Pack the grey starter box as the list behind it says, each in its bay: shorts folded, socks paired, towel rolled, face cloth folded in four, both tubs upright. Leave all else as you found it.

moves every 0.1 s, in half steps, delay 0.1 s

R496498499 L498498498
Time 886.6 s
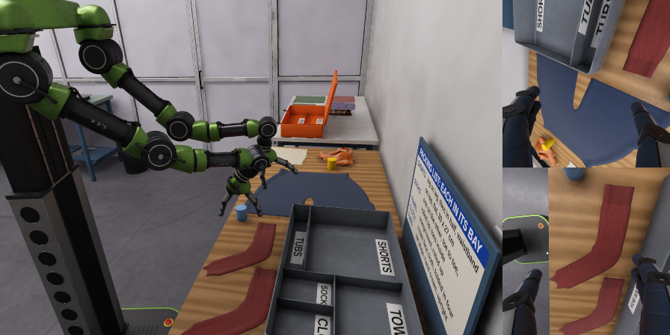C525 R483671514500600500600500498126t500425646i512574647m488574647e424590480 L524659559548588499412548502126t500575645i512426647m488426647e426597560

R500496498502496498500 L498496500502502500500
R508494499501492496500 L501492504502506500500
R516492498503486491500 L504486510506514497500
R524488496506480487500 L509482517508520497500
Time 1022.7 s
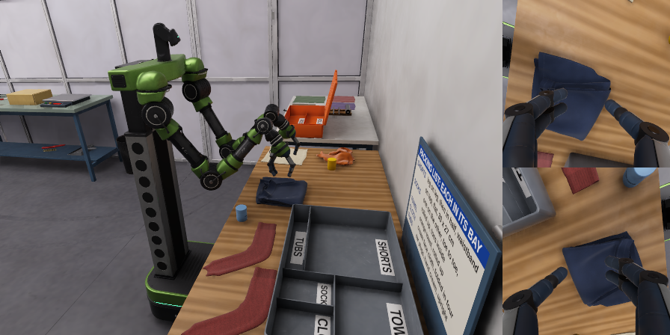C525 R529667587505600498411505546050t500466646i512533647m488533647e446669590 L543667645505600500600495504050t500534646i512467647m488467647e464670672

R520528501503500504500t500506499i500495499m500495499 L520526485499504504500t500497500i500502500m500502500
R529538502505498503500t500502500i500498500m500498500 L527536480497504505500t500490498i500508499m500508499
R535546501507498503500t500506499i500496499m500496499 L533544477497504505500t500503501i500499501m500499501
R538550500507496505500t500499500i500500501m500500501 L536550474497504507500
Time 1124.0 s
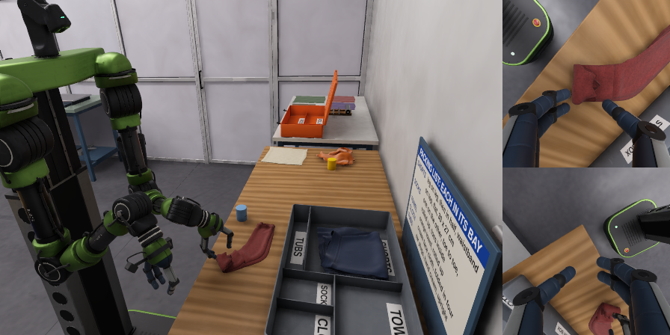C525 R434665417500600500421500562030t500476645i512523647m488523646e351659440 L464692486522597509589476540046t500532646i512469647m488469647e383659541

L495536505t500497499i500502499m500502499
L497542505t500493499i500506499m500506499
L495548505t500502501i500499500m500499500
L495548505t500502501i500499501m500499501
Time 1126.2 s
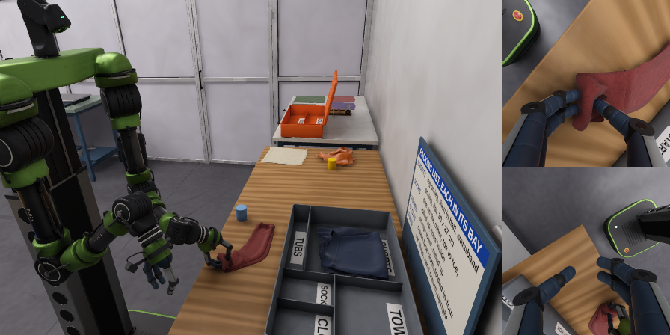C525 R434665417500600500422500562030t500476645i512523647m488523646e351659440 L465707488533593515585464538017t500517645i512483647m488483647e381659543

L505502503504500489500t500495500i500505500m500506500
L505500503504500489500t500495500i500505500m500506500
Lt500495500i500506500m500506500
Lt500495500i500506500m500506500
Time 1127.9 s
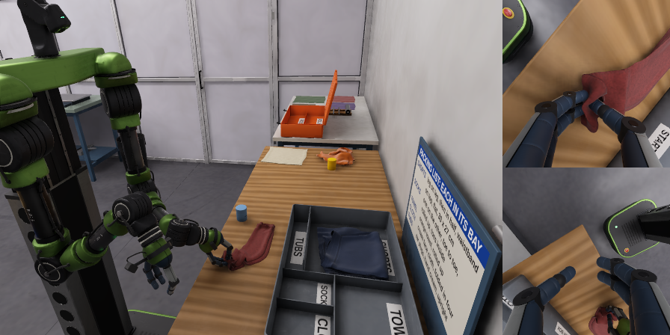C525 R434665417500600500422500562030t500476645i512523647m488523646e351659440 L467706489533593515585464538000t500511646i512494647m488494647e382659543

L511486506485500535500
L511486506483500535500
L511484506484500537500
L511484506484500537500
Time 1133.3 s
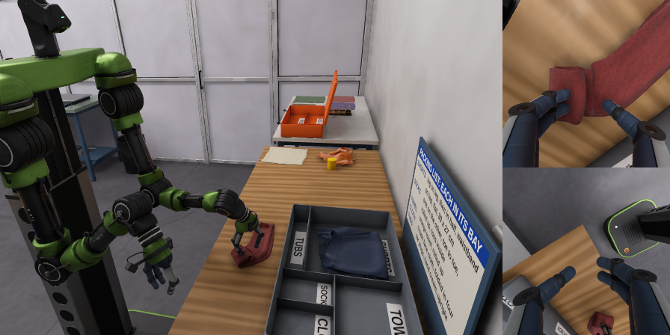C525 R434665417500600500421500562030t500476645i512523647m488523646e351659440 L489700499502600501591498541046t500532646i512469647m488469647e398656535

L478472489504500489500
L472478486506500487500
L469482485506500487500
L467484483506500485500
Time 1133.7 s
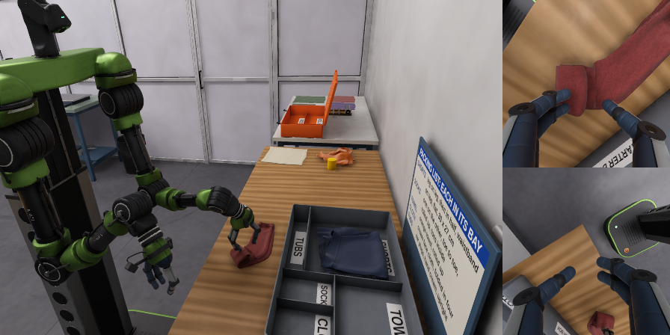C525 R434665417500600500422500562030t500476645i512523647m488523646e351659440 L486695497509600504591490541046t500532646i512469647m488469647e394657536

L467484483506500485500
L467484485506500487500
L472486486506500487500
L476488490505500491500
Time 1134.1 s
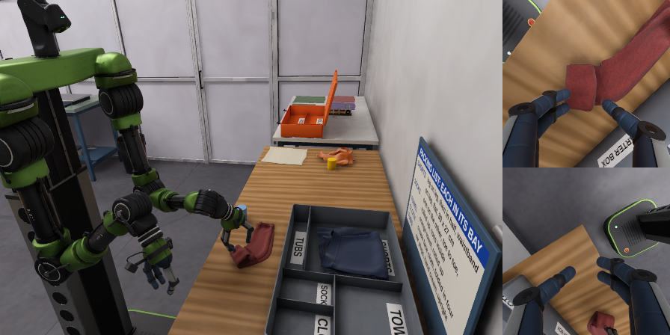C525 R434665417500600500422500562030t500476645i512523647m488523646e351659440 L480692494518598507589481540046t500532646i512469647m488469647e389658537

L482492491505500493500
hold
hold
L498498500
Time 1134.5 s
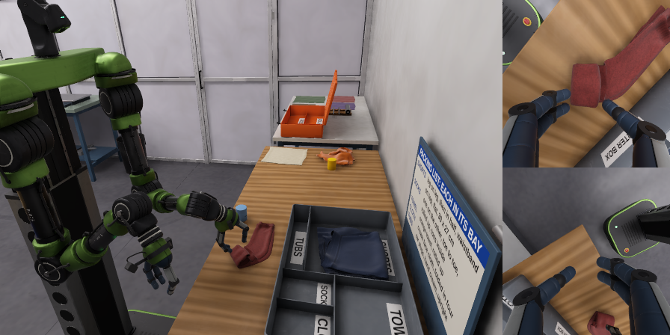C525 R434665417500600500422500562030t500476645i512523647m488523646e351659440 L478691493522597510589476540046t500532646i512469647m488469647e388658538

hold
hold
L496510503500500498500t500498500i500501500m500501500
L495522505499500496500t500492498i500506499m500506499
L493538507501500496500t500497500i500502500m500502500
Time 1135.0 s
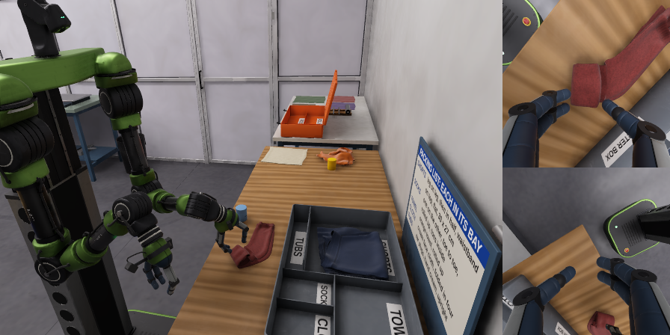C525 R434665417500600500421500562030t500476645i512523647m488523646e351659440 L478693493522597510588475540043t500530645i512471646m488470646e388658538

L493544507503500493500t500492498i500507499m500507499
L493550507503500493500t500502501i500499501m500500501
L493550507503502493500
L493544507501500494500
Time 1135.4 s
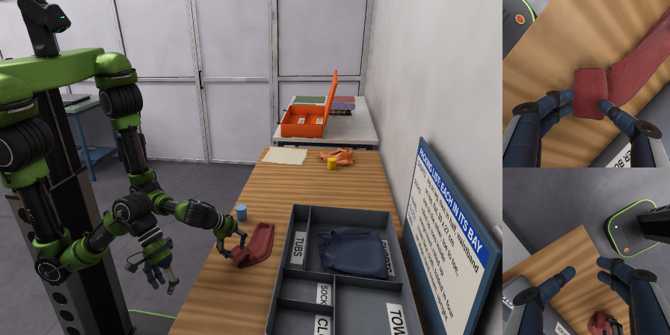C525 R434665417500600500422500562030t500476645i512523647m488523646e351659440 L477701494526596512587471539037t500527645i512473647m488473647e385659540

L493536505501500496500i500499500m500499500
L496522503
hold
hold
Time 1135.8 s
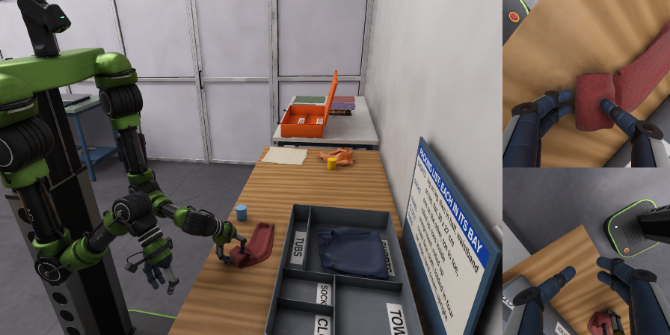C525 R434665417500600500422500562030t500476645i512523647m488523646e351659440 L476706494528595512587470539040t500529646i512472647m488472647e384659541

L498498502
hold
L498498502500500498500t500496500i500505500m500505500
L500500502501500496500t500495500
L502500502503500493500t500495500i500505500m500505500
L502500502503500491500t500495500i500505500m500505500
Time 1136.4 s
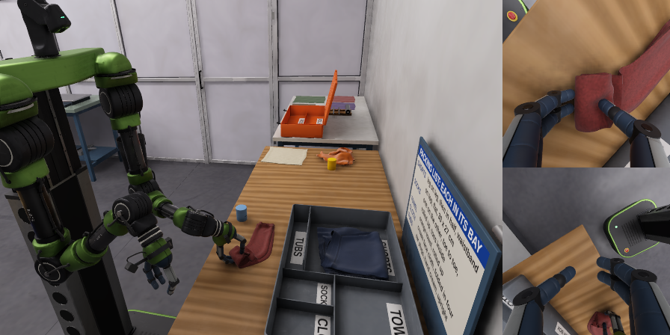C525 R434665417500600500422500562030t500476645i512523647m488523646e351659440 L477706495530595513586467539031t500525646i512477647m488476647e384659542

L504502501503500491500t500495500i500505500m500505500
L505502503505500491500t500495500i500505500m500505500
L505502503505500491500t500495500i500505500m500505500
L503500504505500491500t500495500i500505500m500505500
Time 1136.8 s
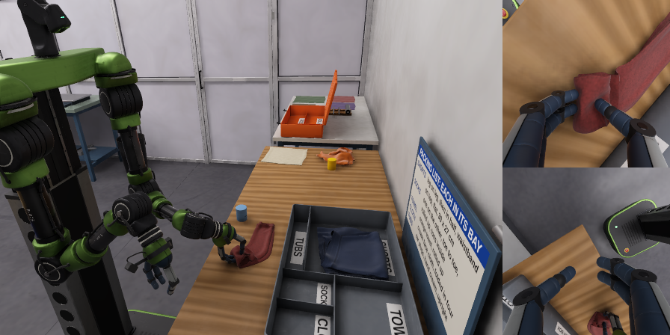C525 R434665417500600500422500562030t500476645i512523647m488523646e351659440 L478706495535592515584462538021t500520646i512482647m488482647e383659542

L503500504503500491500t500495500i500505500m500506500
L503500504503500491500t500494500i500506500m500506500
L505502503503500491500t500494500i500506500m500506500
L505502503505500491500t500494500i500506500m500506500
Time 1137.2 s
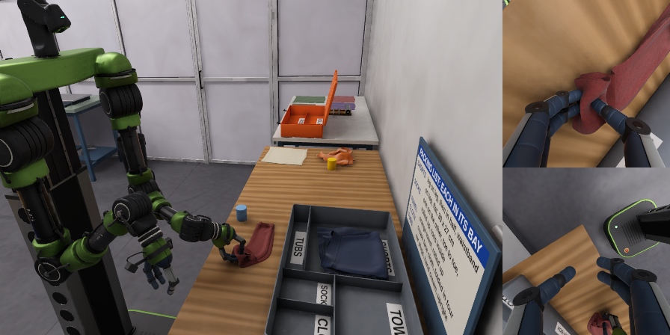C525 R434665417500600500421500562030t500476645i512523647m488523646e351659440 L479707495539590517582457537011t500515646i512487647m488487647e383659542

L505502503503500491500t500493499i500506499m500507499
Lt500492499i500507499m500507499
L500500502502500498500t500498499i500507499m500508499
Li500507499m500508499
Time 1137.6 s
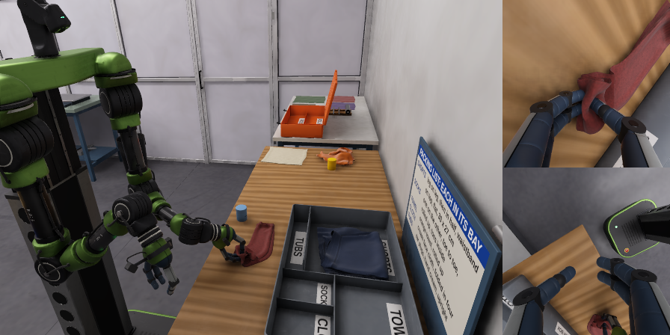C525 R434665417500600500422500562030t500476645i512523647m488523646e351659440 L479707496543588519581453536006t500513647i512490648m488490648e383659542

Li500508499m500503498
Li500508499
Lt500491496i500505497m500507497
Lt500482492i500512494m500515494
Lt500474486i500518489m500522490
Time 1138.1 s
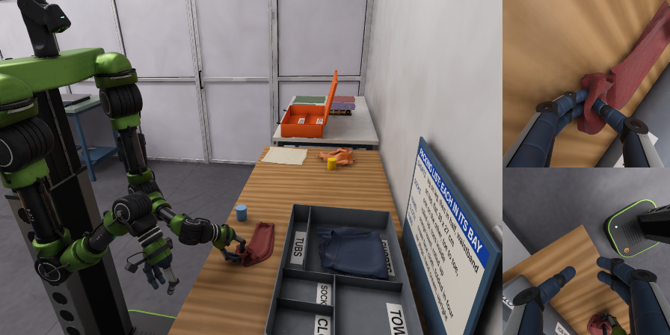C525 R434665417500600500422500562030t500476645i512523647m488523646e351659440 L479707496543588519581453536003t500514646i512494647m488493647e383659542

Lt500472485i500521489m500523489
Lt500472485
L500502500
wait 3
L500496502497500505500
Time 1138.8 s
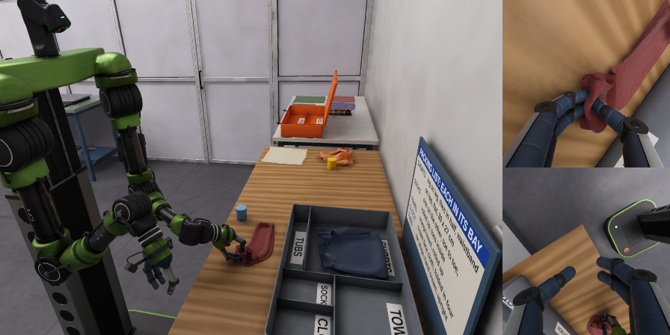C525 R434665417500600500422500562030t500476645i512523647m488523646e351659440 L480707496543588519581453536002t500514646i512494647m488494647e383659542

L503494504494498511500
L507490505491496518500
L509486507488494524500
L509484509486494528500
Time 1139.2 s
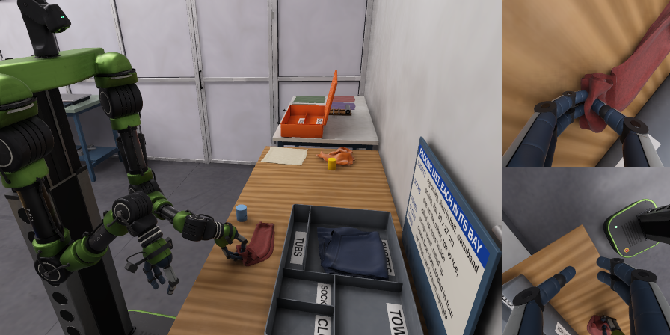C525 R434665417500600500422500562030t500476645i512523647m488523646e351659440 L480706496534593515584463540002t500513646i512494647m488494647e385659541

L510484511483494533500
L512482510483492535500
L514480510481492535500
L514482510481490535500
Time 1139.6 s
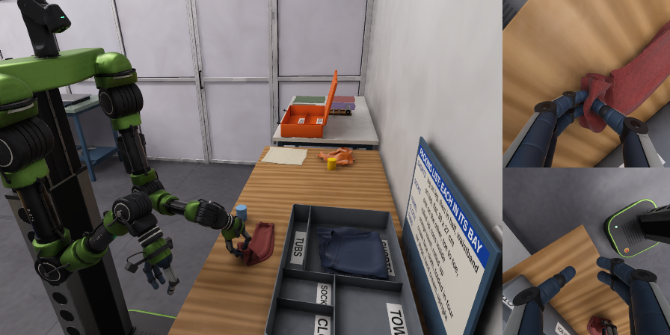C525 R434665417500600500422500562030t500476645i512523647m488523646e351659440 L482703498513599506587486547002t500513646i512494647m488494647e391658538

L514484512481488533500
L516486514480484529500
L517488516480480527500
L519490517478478526500
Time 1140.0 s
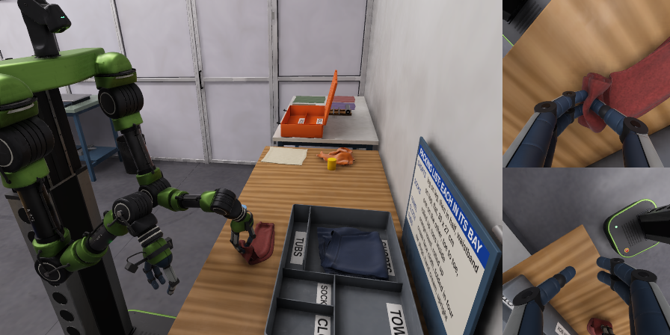C525 R434665417500600500421500562030t500476645i512523647m488523646e351659440 L485701499494600494583509555002t500513645i512494647m488494647e399656535

L519490517478478526500
L519492517478478528500
L517492518480478527500
L517492518480478527500m500522488
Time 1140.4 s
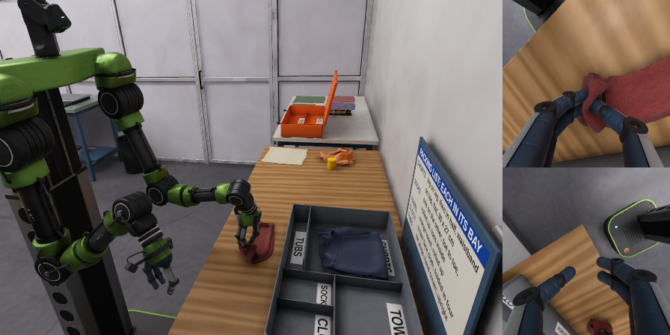C525 R434665417500600500422500562030t500476645i512523647m488523646e351659440 L488700502479595479572530563002t500512645i512494647m488493648e408654535

L517492518480478525500
L517494520477476524500
L518498524475474520500
L518504526474474518500
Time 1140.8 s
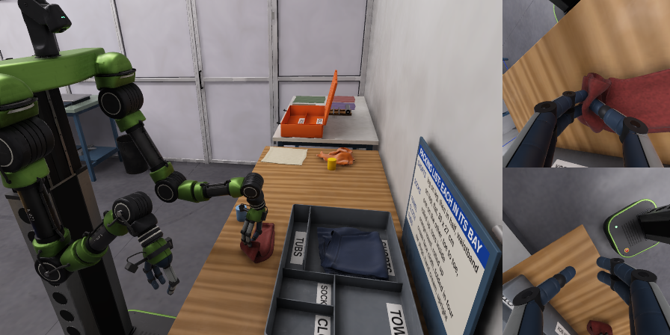C525 R434665417500600500421500562030t500476645i512523647m488523646e351659440 L491699505470587462556549567001t500512645i512494647m488493648e415651537

L516508526474474516500
L516508526474472514500
L516508526474472514500
L515510528474472514500
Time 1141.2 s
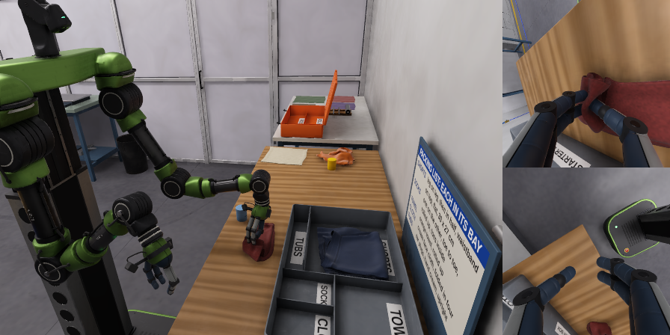C525 R434665417500600500421500562030t500476645i512523647m488523646e351659440 L494700509469577443539564566001t500511645i512494647m488493648e419650541

L515510528474474514500
L514508526476474512500
L514506522478476512500
L511506517483480509500
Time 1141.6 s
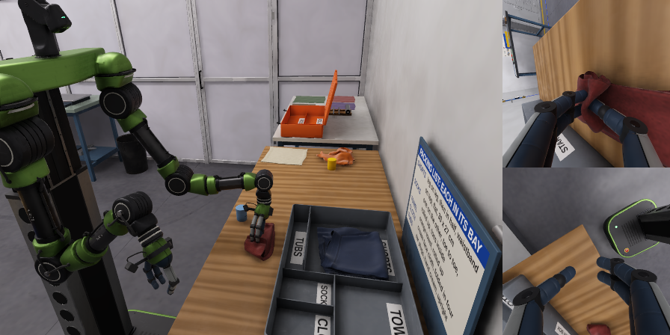C525 R434665417500600500422500562030t500476645i512523647m488523646e351659440 L497702513474564428523577560001t500511645i512494647m488493648e421649546

L506504513487486508500
hold
hold
hold
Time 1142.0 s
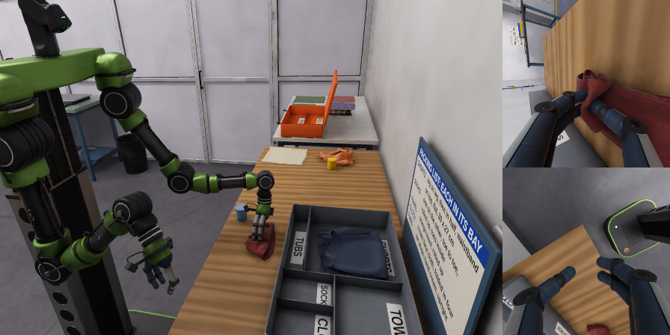C525 R434665417500600500422500562030t500476645i512523647m488523646e351659440 L498702515476559423517581556001t500511645i512494647m488493648e422648548

hold
hold
hold
L498498498
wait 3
L498502502514500496500t500476487i500520489
L499504506527500492500t500486492i500510493m500511493
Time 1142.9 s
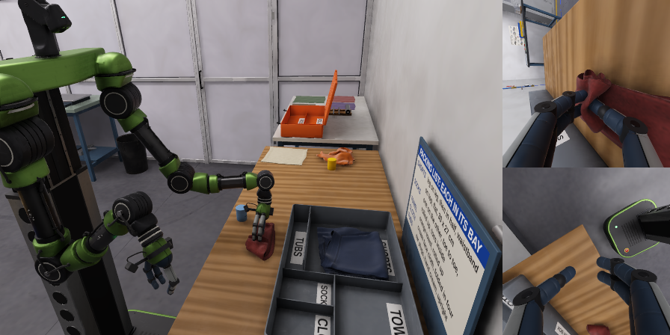C525 R434665417500600500421500562030t500476645i512523647m488523646e351659440 L498702515476561424517580558001t500511645i512494647m488493648e422648547

L499500508539500488500t500505499i500491498m500491498
L499498508541500488500t500519501i500478499m500478499
L501494508542500485500t500522502i500477500m500478500
L503496508542500485500t500519501i500480500m500480500
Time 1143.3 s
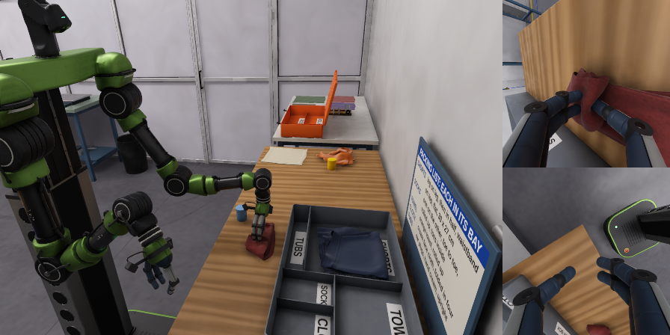C525 R434665417500600500422500562030t500476645i512523647m488523646e351659440 L499703517482579441523562575031t500525645i512477646m488477647e419650544

L501496508543500487500t500508500i500491500m500491500
L501498508541500488500t500502500i500497500m500497500
L501500508541500488500t500499500
L501502508541500488500
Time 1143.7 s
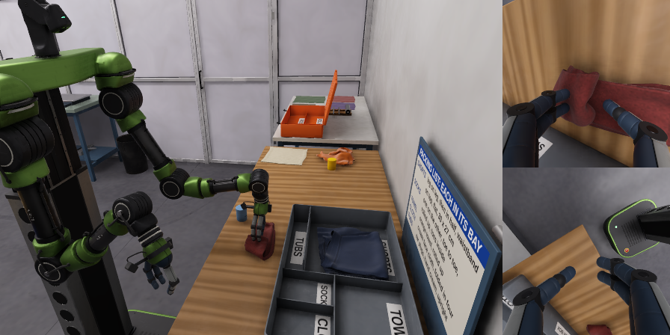C525 R434665417500600500421500562030t500476645i512523647m488523646e351659440 L500703519489592463527539588047t500533645i512468646m488468647e416651540

L501502508543500487500
L499504508543500487500
L499506508541500488500
L499506506539500488500i500501500
